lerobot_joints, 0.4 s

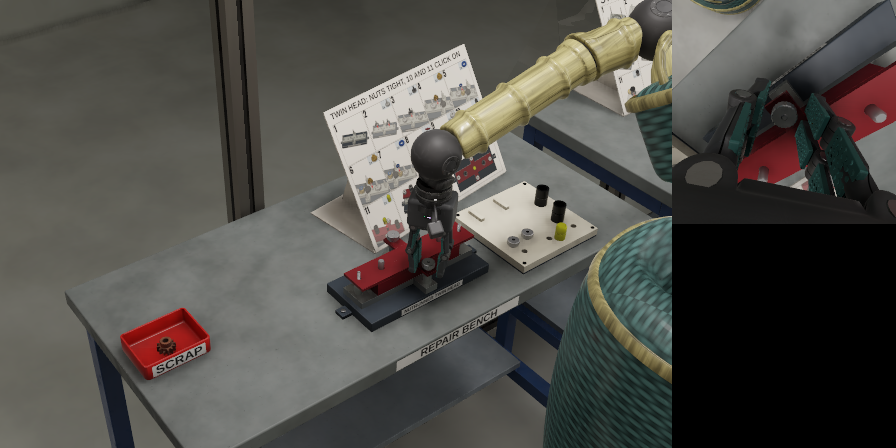R joints 117 40 66 126 -77 -74 140, 570 -87 92, 0 -1 -100, 87 49 0, 38. Torso joints 611. Base. Camera -318 967 1211, 59 -54 -60, -68 -73 0
{"j1.pos": 116.5, "j2.pos": 40.4, "j3.pos": 65.8, "j4.pos": 126.0, "j5.pos": -77.3, "j6.pos": -74.0, "j7.pos": 140.0, "grip.pos": 34, "t1.pos": 611.1, "forward.pos": 0.0, "left.pos": 0.0, "turn_left.pos": 0.0}

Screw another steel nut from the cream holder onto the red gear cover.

{"j1.pos": 117.2, "j2.pos": 41.3, "j3.pos": 67.2, "j4.pos": 125.8, "j5.pos": -75.8, "j6.pos": -75.7, "j7.pos": 137.4, "grip.pos": 34, "t1.pos": 611.5, "forward.pos": 0.1, "left.pos": 0.0, "turn_left.pos": 0.0}
